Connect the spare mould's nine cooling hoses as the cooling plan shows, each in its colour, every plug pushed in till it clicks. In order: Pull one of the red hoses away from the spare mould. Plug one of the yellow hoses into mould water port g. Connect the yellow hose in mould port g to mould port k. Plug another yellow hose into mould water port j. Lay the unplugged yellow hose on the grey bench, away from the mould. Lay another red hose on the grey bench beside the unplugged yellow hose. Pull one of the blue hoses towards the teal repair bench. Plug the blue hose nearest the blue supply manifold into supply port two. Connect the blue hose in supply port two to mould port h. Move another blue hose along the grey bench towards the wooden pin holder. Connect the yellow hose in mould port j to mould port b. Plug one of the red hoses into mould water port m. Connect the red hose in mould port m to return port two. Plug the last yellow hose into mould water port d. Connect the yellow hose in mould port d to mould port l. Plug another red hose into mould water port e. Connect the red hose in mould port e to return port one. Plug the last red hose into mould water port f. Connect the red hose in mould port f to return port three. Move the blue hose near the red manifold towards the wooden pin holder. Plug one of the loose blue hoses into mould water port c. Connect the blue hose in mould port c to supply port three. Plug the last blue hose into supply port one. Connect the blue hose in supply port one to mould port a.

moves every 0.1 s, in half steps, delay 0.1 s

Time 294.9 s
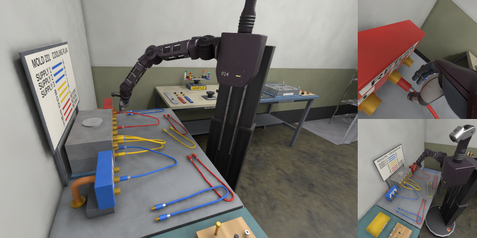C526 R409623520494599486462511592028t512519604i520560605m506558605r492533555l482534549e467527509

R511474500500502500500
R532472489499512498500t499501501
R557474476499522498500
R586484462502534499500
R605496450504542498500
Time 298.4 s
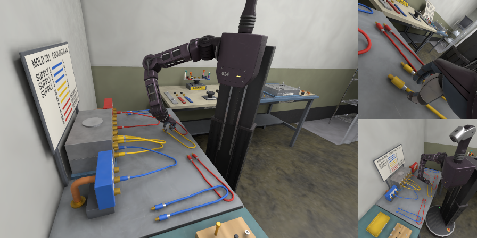C526 R492635484498599512573493568026t513520604i520559605m505559605r492534555l482533550e466538494

R502522499
R502516499
R502508499
hold
Rt499500500
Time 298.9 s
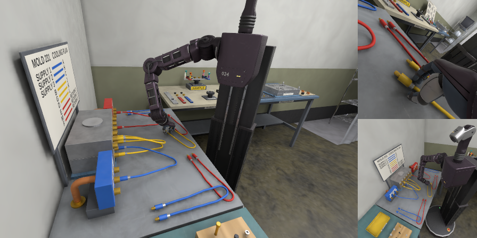C526 R491640484498599513573493568026t513520604i520559605m505559605r492534555l482533550e467542492

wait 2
R502502499
R502506499t499504500i500496500m500495500
hold
Ri500496500m500495500
Rt499504500i500496500m500495500
Rt499504500i500496500m500495500
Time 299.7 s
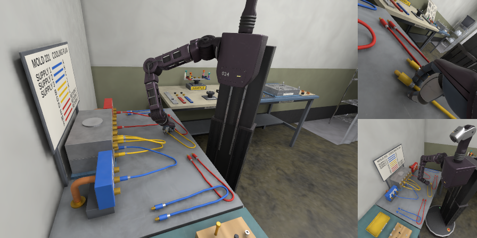C526 R491640484497599512573494568020t513522604i520555605m505553605r492534555l482533550e467542492

Rt499504500i500495500m500495500
Rt499505500i500495500m500495500
Rt499506500i500495500m500495500
Rt499507500i500495500m500495500
Rt499508499i500495500m500495500
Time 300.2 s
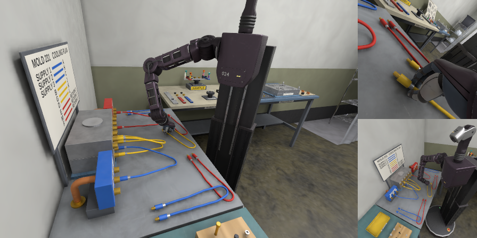C526 R491640484497599512573494568011t513523605i520548605m505546605r492534555l482533550e467541492

Ri500495500m500494500
Rt499504499i500499500m500494500
Rt500511497i499496498m499496498
Rt501521494i498492497m499493496r500500498l501500498
Rt502530489i497488495m498490493
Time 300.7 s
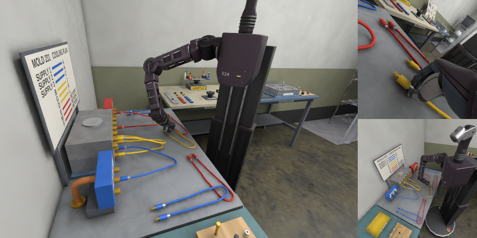C526 R491640484497599512573494568008t513523606i520544605m505542606r492534555l482533550e467541492

Rt502531488i497488495m499488493r500500497
Rl501500498
R503504503i498487494r500500498
R503496503r500500498l500500498
R503476501501500502500r500500498l500500498
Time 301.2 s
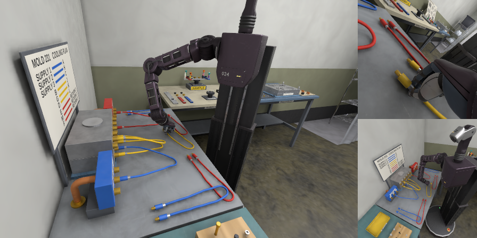C526 R491640484497599512573494568005t513525605i520544605m504542606r492534552l483533547e467541492

R502450499497500503500t503526490i497490496m500490494r499500498
R502420499496500506500t502519494i497494498m501493496r499500498l500500498
R497404497494496507500r500501498
R472408486491482504500t501521494i497491497m497491496l500501499
R446428470487466501500t501523492i497490496m498490495r500501499l500501499
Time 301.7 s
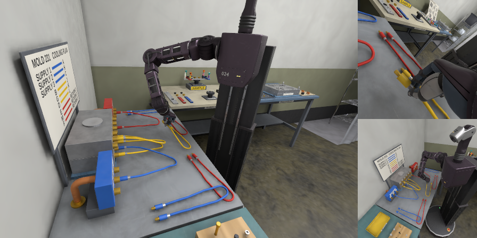C526 R490622484493599508571499571006t513526605i520545606m506543606r492534549l482533544e465531501

R424458458488452496500t502526491i497488495m498489494e492470497
R409480449489442494500t502528489i496487495m498487493r499501499l500501499e488484470
R405490444491438493500t502531487i496485494m496486492e485488454
R411492442492438492500r500501499e485486448
R414494440494436496500r500501499l500501500
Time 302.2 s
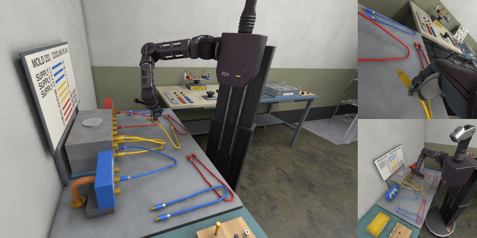C526 R468614472498600494530506595005t513526606i520544606m506542607r491535547l482534543e463523499

R421496440495436498500e489490448
R426498438496436500500t502532487m497485491e491488447
R431498438496438500500
R438500444498448501500
R445502456498462501500
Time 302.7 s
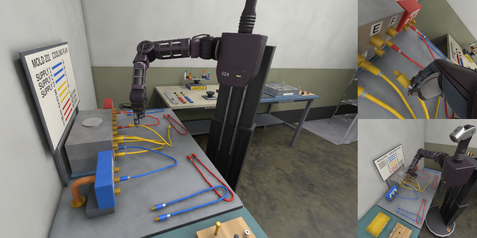C526 R448613456505599491475510596005t514526606i522543606m506542607r491536547l482535543e461521485

R460502471498478501500
R474502485
hold
R499500498
hold
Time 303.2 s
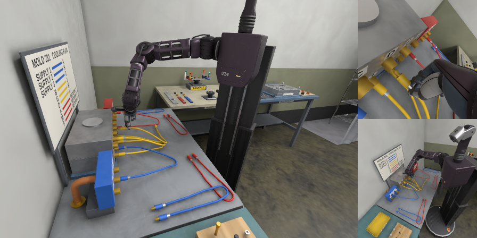C526 R439614450506599491462511592005t514526606i522543606m506542607r491536547l482535543e460522479

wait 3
R503498501
hold
R503498501
hold
hold
R501496502
R499496503
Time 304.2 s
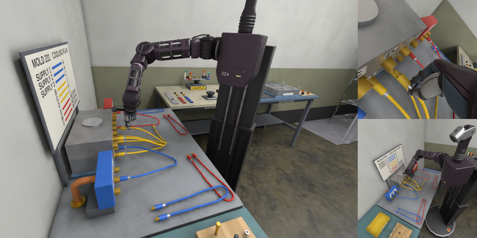C526 R439614450506599491462511592004t514526606i522543606m506542607r491536547l482535543e460522480

R496496502
R495498498
R494498496
R494498496
R497498497t501525491i495489496m498488494
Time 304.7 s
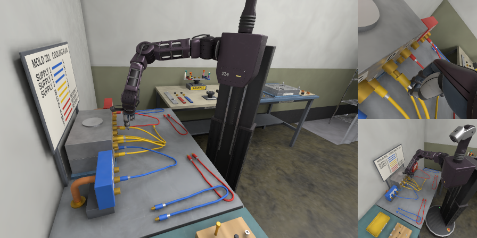C526 R438613450506599491462511592004t514526606i522543606m506542607r491536547l482535543e460522480

Rt500519494i496492497m498490495
Rt500522493i496491496
Rt500520494i497492497
hold
hold
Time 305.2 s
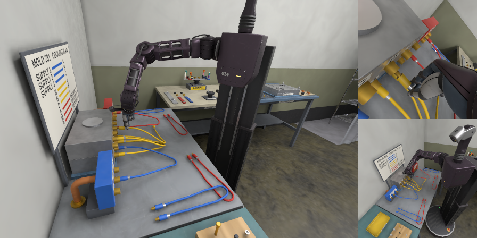C526 R437613450506599491462511592005t513525606i521542606m504542607r491536547l482535543e460522479

R509496501
R513492501
R513490499
R507490497
R502492495
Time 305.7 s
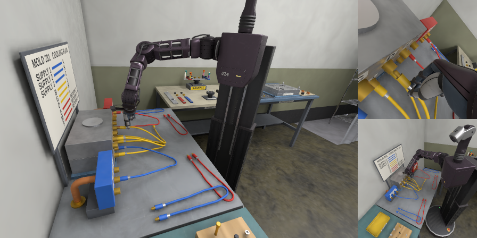C526 R439612450506599491462510592005t513525606i521542606m504542607r491536547l482535543e460521480

R498496496
R494498496
R494498496
R497498497
Rt501523493i496492497
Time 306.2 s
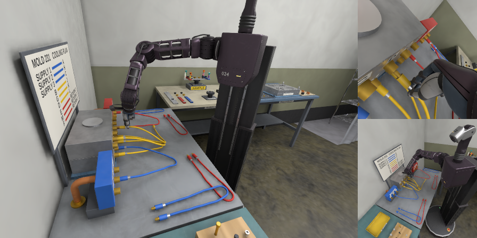C526 R438611449506599491462511592005t513525606i521542606m504542607r491536547l482535543e460521479

Rt501526491i496490496m500489493
Rt502528490i496489496m500488493
Rt502531488i496487495m499486492
R503500503t503533487i496486494m499485491
R509500505
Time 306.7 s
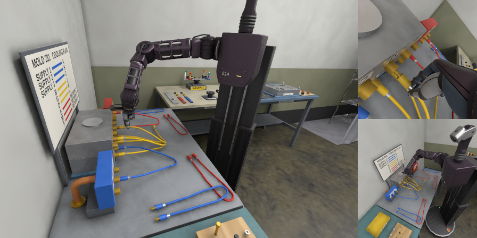C526 R438611449506599491462511592005t513525606i519543606m505542607r491536547l482535543e460521479

R510502504t502529489i499486494m498487492
R505500502t500522493i502489496m498491494
R500500500t500520494i500491497m498491495
R497500499
R495500498
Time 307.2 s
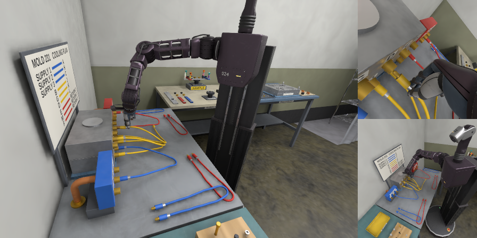C526 R439612450506599491462511592005t513525606i521542605m503542607r491536547l482535543e460521480

R495498498
R497498497
Rt501522493i498491496
Rt502525492i498489496m503490494
Rt502527490i497488495m503489493
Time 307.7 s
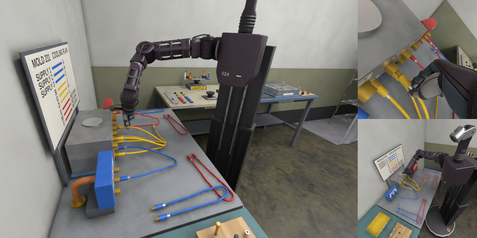C526 R438612450506599491462511592005t513525606i520543606m501541607r491536547l482535543e460522479

R500498500t503530488i496487494m502487492
R504498500t503532487i495486494m501486491
R510500504t503533486i497484493m500485490
R512502504t502529489i498485494m498486492
R507502501t500523493i496490496m499489494
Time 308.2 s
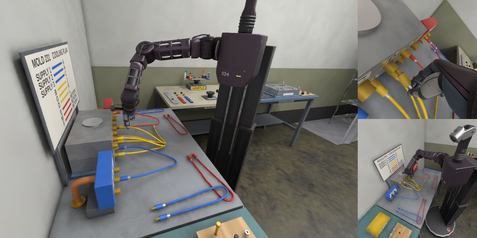C526 R438612450506599491462511592004t514526606i522543606m505542607r491536547l482535543e460522480

R502500499t500520494i497491497m499491495
R497500497
R494498496
R494498496
R497498499
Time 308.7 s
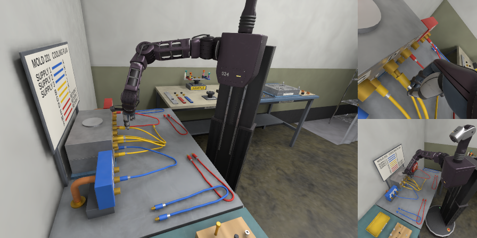C526 R438613450506599491462511592005t515525607i522543606m507542607r491536547l482535543e460522479

Rt499522493m497490494
Rt500525492i495490496m497489494
Rt500527490i495489495m497488493
R502498499t500524492i496490496m498489494l500500499
R509496501t501522493m500490494
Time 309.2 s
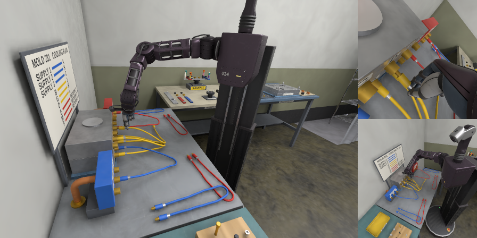C526 R437613450506599491462511592005t513526606i520544606m504542607r491536547l482535543e460522479

R514494503t501524492i497489496m499489494
R512494504t500527491i497487495m497488493
R506494500t499521494i498490497m497491495
R501496497l500500501
R497498497
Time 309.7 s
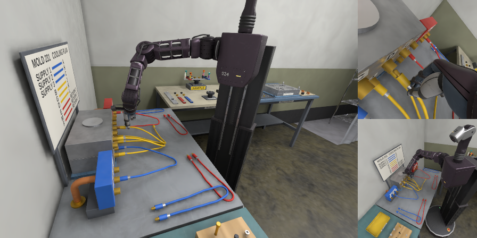C526 R439612450506599491462511592005t515525607i523542606m507542608r491536547l481535542e460521480

R494498496
R494498496
Rt500523493i496491497m499490494l501500500
Rt501525491i496490496m498489493
Rt501528490i495489495m498488492
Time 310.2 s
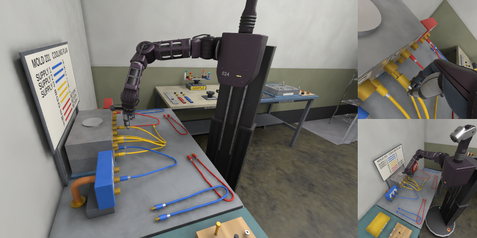C526 R438612450506599491462511592005t514525607i521543606m506542608r491536547l481535543e460522479

Rt501530489i495487495m496487492
Rt501533487i495485494m496485491
R504500500t502534486i497483493
R510502504
R511504506t501531488i497486494m498486492
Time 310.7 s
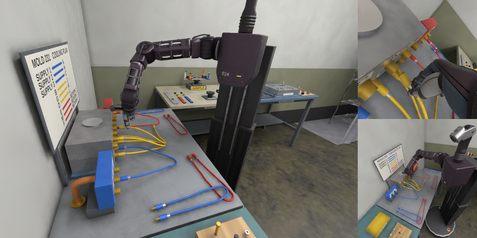C526 R438612449506599491462511592005t514526607i519543606m506541607r491536547l482535543e460522479

R506504504t500523492i498489496m498490494
R501502502t500521494i498491497m499491495
R497500499
R494498496
R494498496
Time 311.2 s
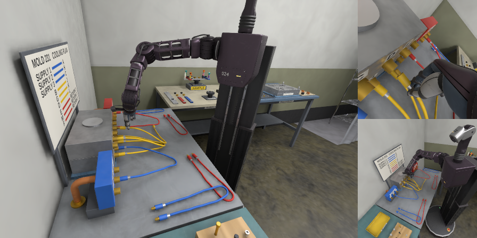C526 R439613450506599491462511592005t514525607i521543606m507542608r491536547l482535543e460522480

R497498497
hold
Rt500523493i496490496m497490494
Rt500525492i496489496m497489494
R497498499t500524492i496490496
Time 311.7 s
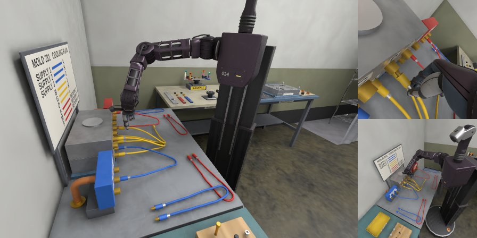C526 R438613450506599491462511592005t514525607i521543606m507542608r491536547l482535543e460522479

R488494498503492492500t500521493i497491496m498490494
R479490496506486484500t501523493
R475490491505488487500t502525492i497489496m502489494
R476496488t502528490i496488495m500488492
R474498485t502530489i496487495m500487492
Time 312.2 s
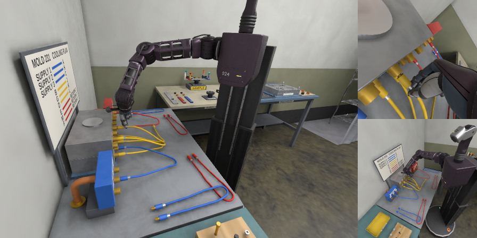C526 R435612450515599496456511589005t513525607i520543606m503541607r491536547l482535543e461522477

R472498484t503532487i496486494m500486491
Rt503535485i496484493m498485490
Ri495486494
R479500485
hold
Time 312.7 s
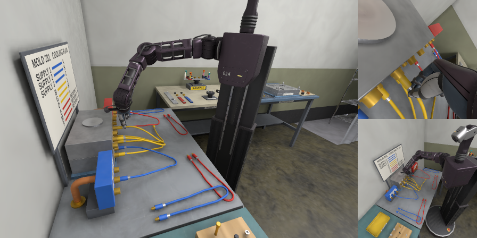C526 R434611449516599496456511589005t512524607i519542606m505541607r491536547l482535543e461523475

hold
R487500490498500501500t503535486m498486491e498492496
R493500494500500500500t502526490i499492496m499493494r500500501l500500501
R501500497500500500500t501509496i501506500m500507497r500499503l501498504
R504498500t500497498i501514501m500516498r500498507l501497505
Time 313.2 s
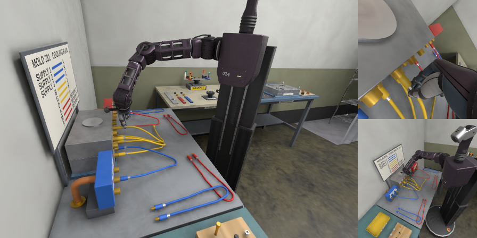C526 R434612449516599496456511589005t512525606i520543606m505542607r492536547l482535543e461522475

R504498500t500494498i501515500m501517499r500499505l501498505
R503494503t500493499i501515499
R503484503i499506499m500505500r500500502l500500502
R504474505500504500500t500499500m500501500
R517474519499522503500i499499500r500500502l500500501
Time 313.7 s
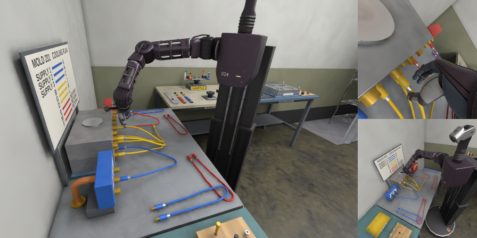C526 R434610450516599496456511589028t512519604i520560605m505559605r492534554l482533549e460521477

R531480537498544505500
R548490554500564506500t500501500i500499500r500500501e501488545
R563498563503576507500e502488542
R568500565506582508500e504492546
R568500565508582508500e506498552
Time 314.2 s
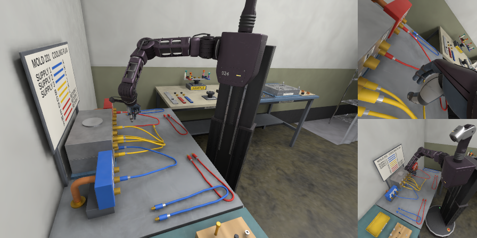C526 R445607462506599490505510599027t513520604i520559605m505559605r492534555l482533550e460517487

R566500566510582504500
R566500566512582504500
R566502566512582502500
R565508562511582500500
R557534554512572497500
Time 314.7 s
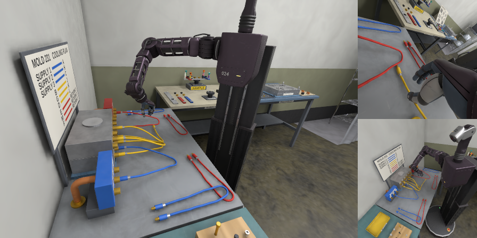C526 R461607479497600499571503570027t513520604i520559605m505559605r492534555l482533550e464517503

R547560545513560495500
R530576531510540494500e499538481
R518582516506524493500
R513570510504514494500
R509552505501508497500
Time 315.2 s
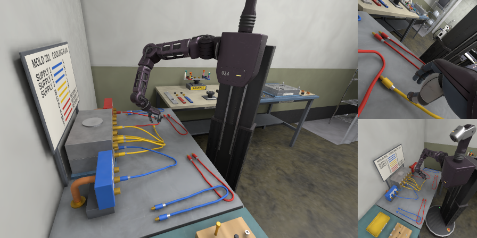C526 R471625488503600508593494535027t513520604i520559605m505559605r492534555l482533550e465525503

R505526502499504498500
R504508500
hold
hold
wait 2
R500498500
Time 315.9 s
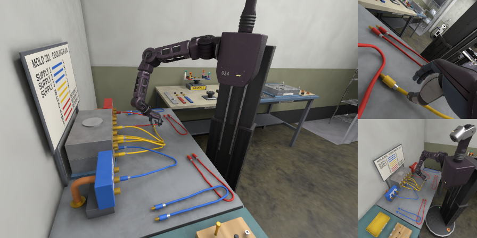C526 R471630489505600508594493533027t513520604i520559605m505559605r492534555l482533550e465530499

R499498498
hold
hold
hold
R499506507500502500500
R494514516500504500500
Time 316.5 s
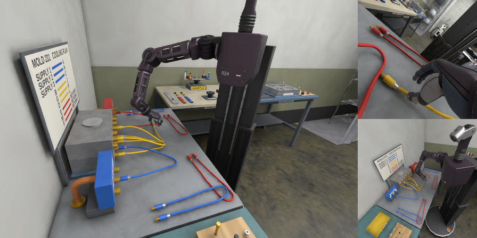C526 R471630489505600508594493533027t513520604i520559605m505559605r492534555l482533550e465530499

R492524523501504502500
R492530523503504501500
R495530515
R500526504
R502520499
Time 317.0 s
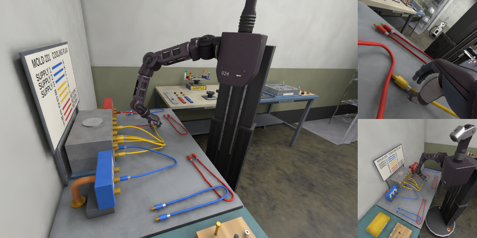C526 R469637494505599509595492529027t513520604i520559605m505559605r492534555l482533550e466535497

R501514497
R502508499
hold
hold
R502502499
R502504499t500504500i500496500m500495500
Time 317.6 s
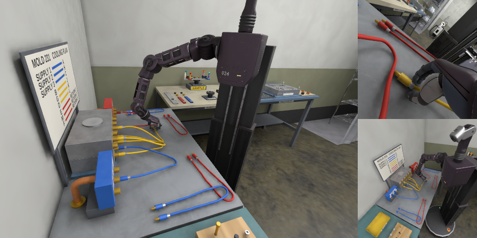C526 R469640494505599509595493529027t512520604i520559605m505559605r492534555l482533550e466538495

R502504499
Ri500496500m500495500
Rt500504500i500495500m500495500
Rt500504500m500495500
Rt500505500i500495500m500495500
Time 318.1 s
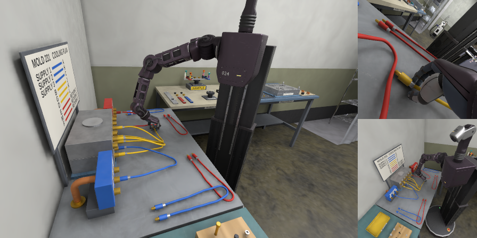C526 R468640494504600509595493529019t513522604i520553605m505552605r492534555l482533550e466538495

Rt500499500i500495500m500495500
Rt500499500i500495500m500495500
Ri500495500m500495500
Ri500495500m500495500
Rt500502500m500499500
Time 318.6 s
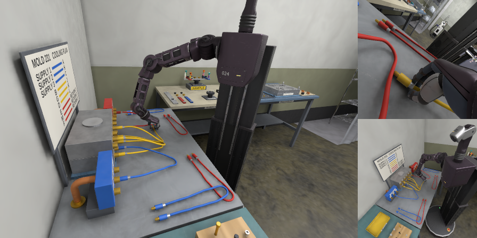C526 R469640494504600509595493529012t512521604i520546606m505545605r492534555l482533550e466538495

Rt501509498i499497498m500497498
Rt502518495i498494497m499494496r500500498l500500498
Rt503526491i498491495m499490494l501500498
Rr500500498
R502496499t501508497i499495498m500498499r500500498l501500498
